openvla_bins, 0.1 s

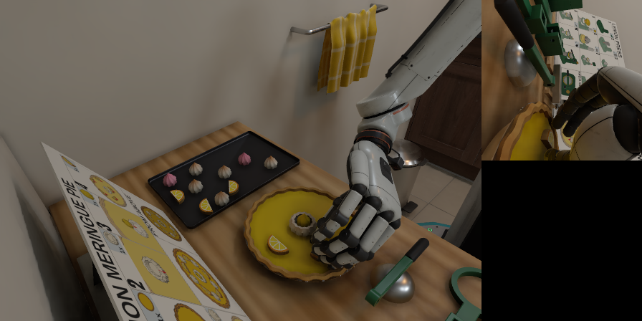R 152 153 540, -65 73 19, 19 40 -90, 30, tips 20 41 177, 30 92 178, 6 92 178, -18 93 173, -39 95 155. Camera 1370, -6 -80 -60

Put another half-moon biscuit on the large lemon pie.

127 123 125 128 129 130 56 128 128 128 129 128 127 128 128 128 128 128 128 128 128 128
